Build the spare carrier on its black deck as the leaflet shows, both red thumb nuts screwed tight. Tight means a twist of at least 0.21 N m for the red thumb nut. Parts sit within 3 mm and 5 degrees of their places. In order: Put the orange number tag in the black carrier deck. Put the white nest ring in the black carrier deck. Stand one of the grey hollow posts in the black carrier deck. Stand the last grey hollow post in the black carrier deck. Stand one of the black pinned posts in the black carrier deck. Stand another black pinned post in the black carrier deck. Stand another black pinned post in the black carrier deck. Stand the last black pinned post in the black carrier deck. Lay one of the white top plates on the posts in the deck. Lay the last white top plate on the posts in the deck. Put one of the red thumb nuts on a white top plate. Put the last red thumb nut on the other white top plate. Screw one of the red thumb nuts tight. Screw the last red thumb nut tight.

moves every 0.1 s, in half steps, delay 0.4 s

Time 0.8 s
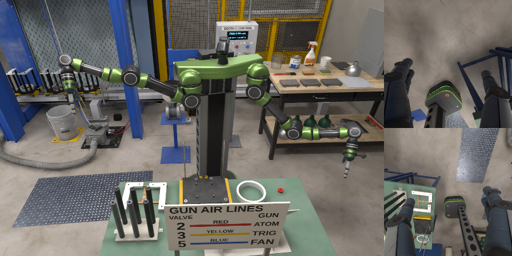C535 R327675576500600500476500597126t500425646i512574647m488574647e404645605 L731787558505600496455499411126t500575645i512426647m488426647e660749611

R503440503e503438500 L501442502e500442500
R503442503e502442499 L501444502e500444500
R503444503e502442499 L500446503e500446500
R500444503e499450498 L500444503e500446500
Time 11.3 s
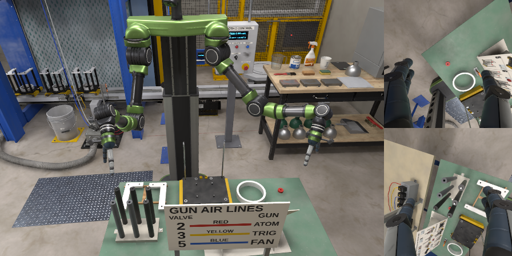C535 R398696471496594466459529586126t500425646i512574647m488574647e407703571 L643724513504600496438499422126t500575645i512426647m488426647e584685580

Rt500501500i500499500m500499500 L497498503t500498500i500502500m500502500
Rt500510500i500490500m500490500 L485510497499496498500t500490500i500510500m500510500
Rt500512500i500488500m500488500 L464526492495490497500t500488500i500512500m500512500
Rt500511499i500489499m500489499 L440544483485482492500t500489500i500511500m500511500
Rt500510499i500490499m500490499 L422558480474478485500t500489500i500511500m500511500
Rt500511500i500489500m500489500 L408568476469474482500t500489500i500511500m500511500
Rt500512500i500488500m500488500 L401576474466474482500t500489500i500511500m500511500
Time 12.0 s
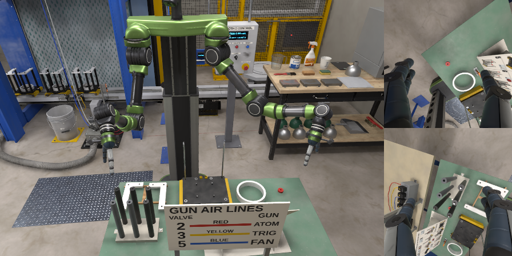C535 R398696471496594466459529586119t500431646i512567647m488567647e406703571 L642725513504600495438499421119t500569646i512433647m488433647e582687581

Rt500512500i500488500m500488500 L396582471470472486500t500489500i500511500m500511500
Rt500512500i500488500m500488500 L393586468477470491500t500489500i500511500m500511500
Rt500512500i500488500m500488500 L391588465485470497500t500489500i500511500m500511500
Rt500512500i500488500m500488500 L389590463489470502500t500489500i500512500m500512500
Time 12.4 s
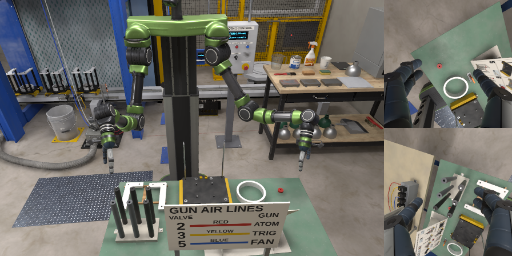C535 R398696471496594466459529587091t500445645i512554647m488554647e406703571 L630735509513598483449492415091t500555646i512447647m488447647e565702589

Rt500512500i500488500m500488500 L389590463495470507500t500489500i500512500m500512500
Rt500501500i500499500m500499500 L392590463501468510500t500488500i500512500m500512500
Rt500510498i500492499m500492499 L395586464510468515500t500488500i500512500m500512500
Rt500505500i500495500m500495500 L401582464520470520500t500490500
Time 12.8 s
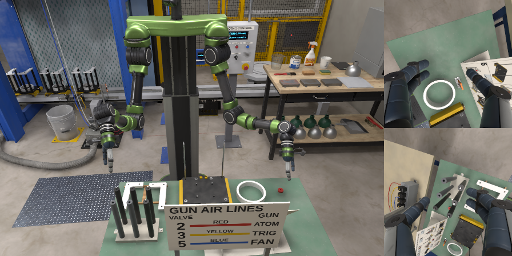C535 R398696471496594466459529586062t500460646i512539647m488539647e406703571 L613749503521594475463484409065t500542646i512459647m488459647e549711597

Ri500495500m500495500 L406576464527472522500t500490497i500508498m500508498
Rt500506499i500495499m500495499 L412572465528474523500t500495500i500505500m500505500
Rt500500501i500499500m500499500 L423564471524478519500t500492497i500507498m500507498
Rt500499500 L436550478516482513500t500501501i500500501m500500501
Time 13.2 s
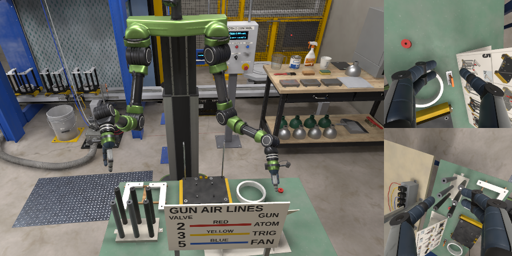C535 R398696471496594466459529586044t500469645i512531646m488531646e406703571 L596764496519596481481484403037t500527646i512474647m488474647e542712597

L457532487508488506500t500501501i500500501m500500501
Rt500499500 Li500499501m500499501
hold
hold
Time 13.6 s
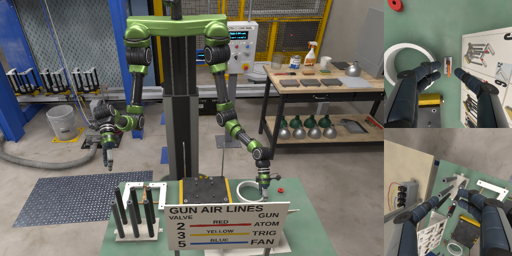C535 R398696471496594466459529586036t500473645i512526646m488526646e406703571 L582776491509600497497498400020t500519644i512481646m488481646e542709588

hold
hold
hold
hold
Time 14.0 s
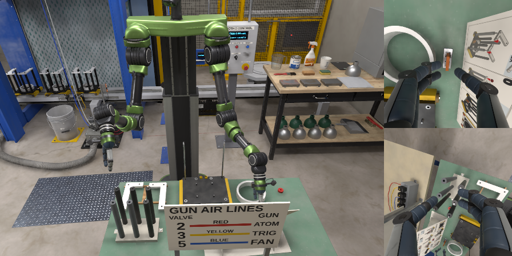C535 R398696471496594466459529586038t500472645i512527646m488527646e406703571 L577779490507600500501500400024t500521646i512480647m488480647e541709587

hold
hold
L500498503
R501498502
L500498503
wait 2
L497516503
L496534501
L496552501
L498560501
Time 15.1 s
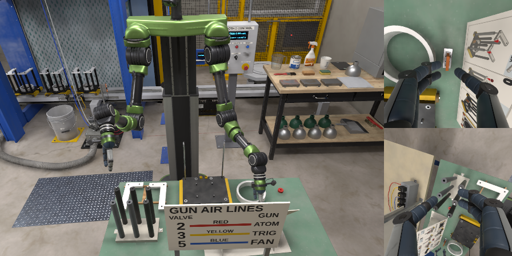C535 R398696471496594466459529586038t500472645i512527646m488527646e407703571 L577779490507600500500500400024t500521646i512480647m488480647e541709587

L500556503
L501546502500500500500
L500528503
L500514503
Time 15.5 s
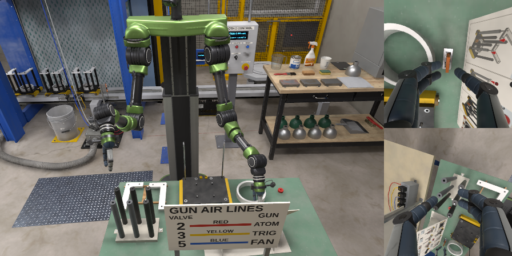C535 R398696471496594466459529586038t500472645i512527646m488527646e407703571 L577785490507600500501500400024t500521646i512480647m488480647e542708585

hold
hold
hold
Lt500495500i500505500m500505500
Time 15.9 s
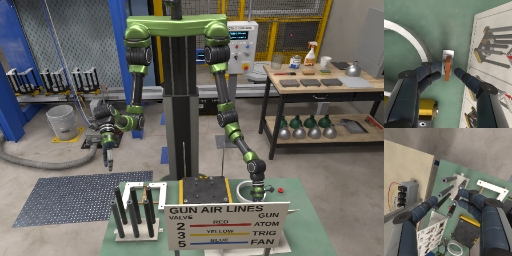C535 R398696471496594466459529586038t500472645i512527646m488527646e407703571 L577793490507600500500500400024t500521646i512480647m488480647e543707583

Li500506500m500506500
Lt500494500
Lt500494500i500506500m500506500
Lt500494500i500506500m500506500
Lt500494500i500506500m500506500
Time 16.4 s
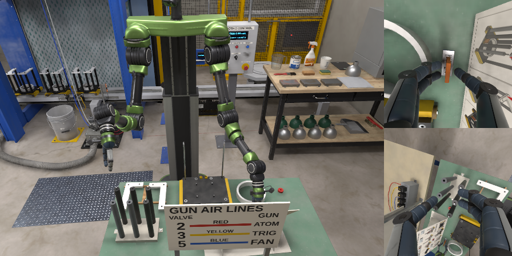C535 R398696471496594466459529586038t500472645i512527646m488527646e407703571 L577793490507600500500500400020t500519646i512482647m488482647e543707583

Lt500494500i500506500m500506500
Lt500496498i500503498m500503498
Lt500491495i500508496m500508496
Lt500485492i500512494m500512494
